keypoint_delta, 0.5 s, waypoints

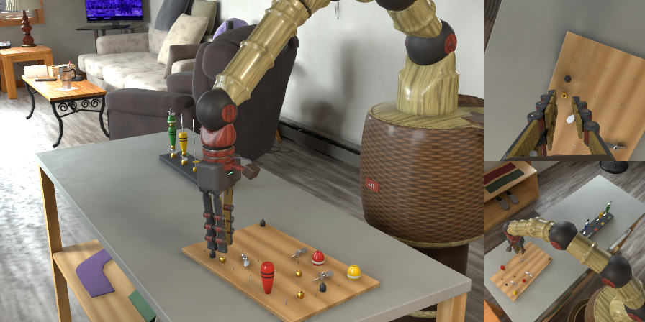R -56 562 1191, 0 100 0, 54 0 84, 24. Base. Camera 628, -1 31 95, 100 3 0

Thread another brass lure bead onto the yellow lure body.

R499534501
